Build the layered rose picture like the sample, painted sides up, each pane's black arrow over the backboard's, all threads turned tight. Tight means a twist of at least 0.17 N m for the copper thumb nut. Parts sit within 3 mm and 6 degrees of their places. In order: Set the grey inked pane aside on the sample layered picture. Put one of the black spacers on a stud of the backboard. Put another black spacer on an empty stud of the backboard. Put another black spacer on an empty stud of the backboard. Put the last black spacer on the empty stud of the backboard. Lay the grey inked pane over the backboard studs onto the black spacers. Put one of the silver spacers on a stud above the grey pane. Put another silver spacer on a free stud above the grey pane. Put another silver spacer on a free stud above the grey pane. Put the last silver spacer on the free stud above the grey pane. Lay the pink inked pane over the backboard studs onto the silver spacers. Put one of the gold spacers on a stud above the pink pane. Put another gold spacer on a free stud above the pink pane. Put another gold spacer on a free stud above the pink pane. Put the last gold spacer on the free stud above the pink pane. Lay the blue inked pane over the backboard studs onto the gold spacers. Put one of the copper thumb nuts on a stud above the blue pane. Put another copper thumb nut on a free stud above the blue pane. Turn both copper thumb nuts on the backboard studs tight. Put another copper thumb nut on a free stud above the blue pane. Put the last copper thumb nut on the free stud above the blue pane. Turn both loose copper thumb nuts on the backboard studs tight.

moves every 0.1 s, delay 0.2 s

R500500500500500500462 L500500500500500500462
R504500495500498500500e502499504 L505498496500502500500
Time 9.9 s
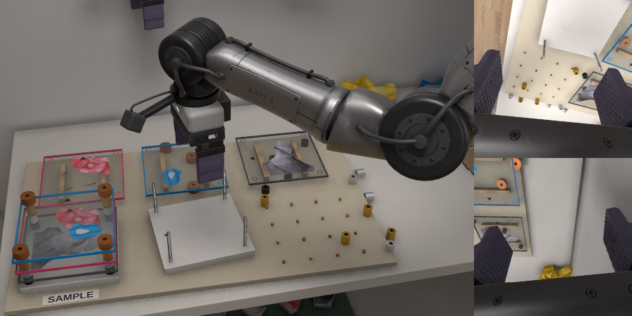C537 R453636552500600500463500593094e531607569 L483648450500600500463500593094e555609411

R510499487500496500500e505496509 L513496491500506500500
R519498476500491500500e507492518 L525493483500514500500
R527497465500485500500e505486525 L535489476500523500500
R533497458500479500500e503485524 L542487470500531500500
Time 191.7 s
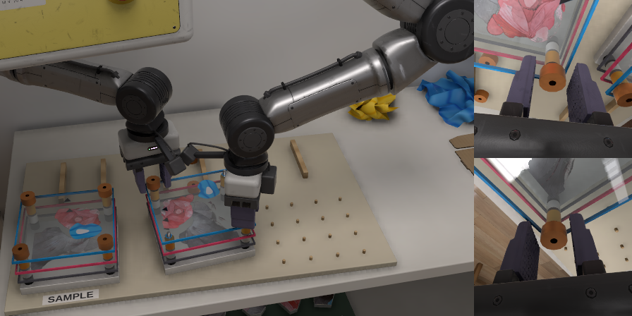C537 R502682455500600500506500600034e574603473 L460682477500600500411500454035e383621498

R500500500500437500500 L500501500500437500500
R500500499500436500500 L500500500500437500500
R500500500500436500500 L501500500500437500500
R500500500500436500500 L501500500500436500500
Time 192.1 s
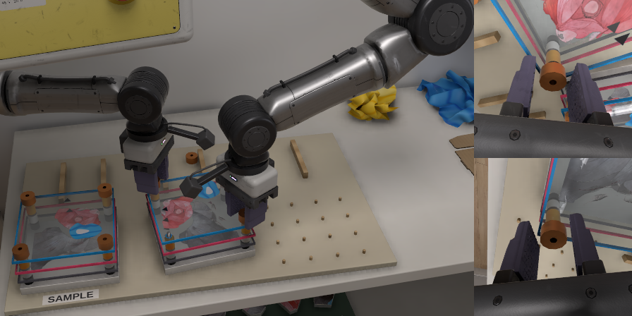C537 R502682455500600500426500568034e572605483 L460683477500600499481499402035e379633483

R500500500500437500500 L500500500500436501500
R499501500500436500500 L500500500500436501500
R500501500500436500500 L500500500501437500500e512512455
R500500500500438500480e489506522 L500501500501437500500
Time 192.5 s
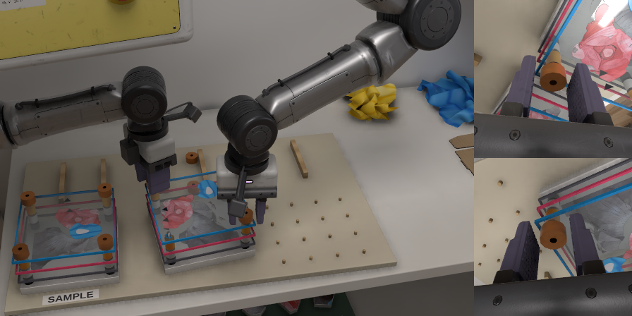C537 R502682455500600500401500485034e569607491 L460682478500600499565499424035e380642464

R500500500500457500500 L500500500500437500500
R500500501500482500500 L501500500500437500500
R500500499500516500500 L501499499500437500500e524501456
R500500500500544500500 L501500499501437500500
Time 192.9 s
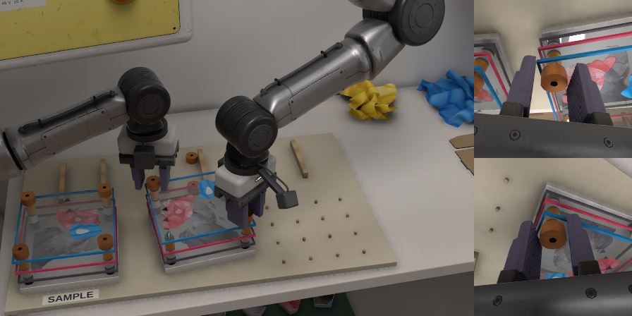C537 R501683455500600500436500423025e565609498 L460683478500600499600500503035e386647445

R500500500500560500500 L500500501501436500500
R500500500500564500500 L501500500500436500500e532491460
R500500500500564500500 L500500500500437500500
R500500500500564500500 L501499501501437501500e535486467
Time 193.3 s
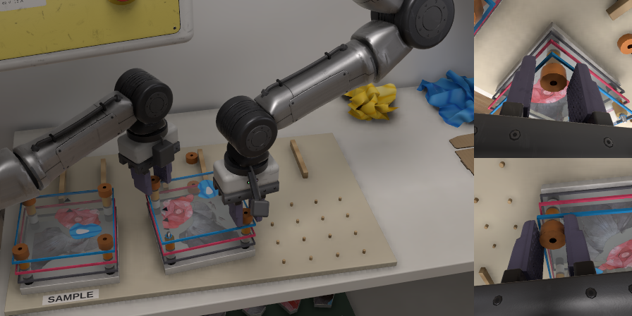C537 R502683455500600500403500474024e568608494 L460683477501600500559500580035e397646426

R500500499500563500500 L501500500500438501500e535485471
R500500500500561500500 L501499501500440500500e522490483
R500500500500544500500 L500500500500456500500e509495492
R500500500500520500500 L499500500501479500500
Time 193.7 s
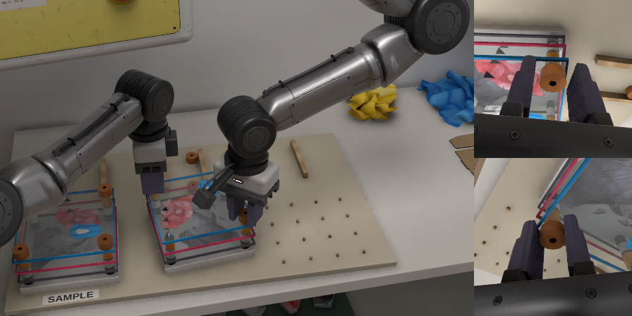C537 R502683455500600500419500559024e571606486 L460683477500600499475501597035e411641412

hold
hold
hold
hold
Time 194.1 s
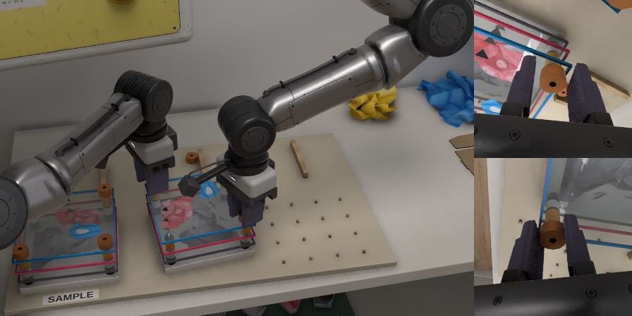C537 R502683455500600500439500579024e572605482 L460683477500600500449500586035e413639410

L501500501
hold
hold
hold
R500500500500525500500 L500499500500500500479
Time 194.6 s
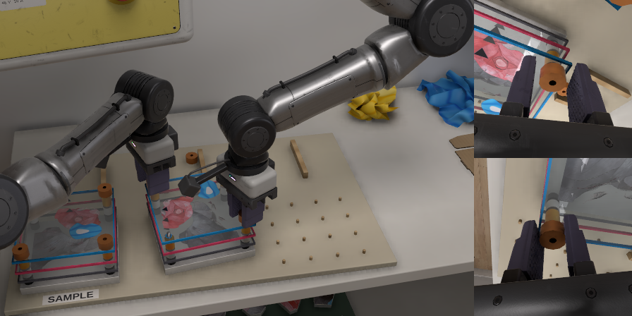C537 R502683455500600500438500579024e572605482 L460683478500600500449500586035e414639410

R500500500500550500500 L500499500500504500500
R500500500500563500500 L501499500500525500500e484508513
R500500500500564500500 L500500500500548500500
R499500500500564500500e504495479 L499500501500561500500e463516533
